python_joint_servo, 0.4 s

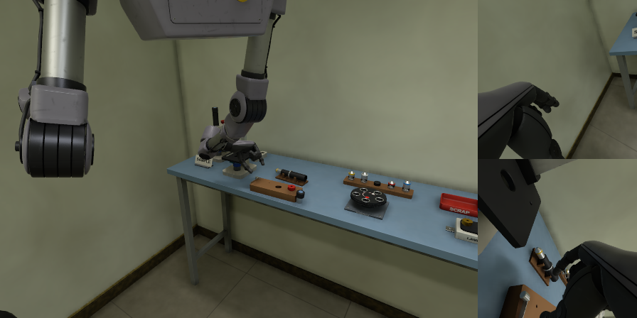R joints 1 -7 55 -55 -99 94, 247 -337 88, -60 -21 -77, 6 -97 22, 35, tips 15 13 124, 24 83 126, 5 43 75, -11 40 66, -27 38 59. L joints -28 17 130 13 -64 3, 330 301 256, 0 -1 -100, -99 14 -1, 96, tips 15 12 123, 26 -105 124, 5 -106 125, -16 -106 122, -40 -102 103. Torso joints 681. Base. Camera -614 328 561, 77 -52 -37, -57 -82 -4
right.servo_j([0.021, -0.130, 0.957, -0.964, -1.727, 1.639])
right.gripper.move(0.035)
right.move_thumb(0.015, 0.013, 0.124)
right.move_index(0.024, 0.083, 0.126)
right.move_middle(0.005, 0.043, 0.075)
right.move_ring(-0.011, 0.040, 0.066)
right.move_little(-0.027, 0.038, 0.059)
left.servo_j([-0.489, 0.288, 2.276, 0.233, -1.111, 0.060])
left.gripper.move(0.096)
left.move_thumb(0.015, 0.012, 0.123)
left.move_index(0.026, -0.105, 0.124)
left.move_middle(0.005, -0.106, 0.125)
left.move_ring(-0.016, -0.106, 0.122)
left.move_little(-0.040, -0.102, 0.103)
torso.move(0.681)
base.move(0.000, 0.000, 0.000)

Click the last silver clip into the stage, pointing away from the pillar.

right.servo_j([0.023, -0.130, 0.953, -0.964, -1.726, 1.642])
right.gripper.move(0.016)
right.move_thumb(0.015, 0.025, 0.124)
right.move_index(0.022, 0.069, 0.126)
right.move_middle(0.005, 0.043, 0.074)
right.move_ring(-0.012, 0.041, 0.065)
left.servo_j([-0.489, 0.289, 2.276, 0.234, -1.111, 0.061])
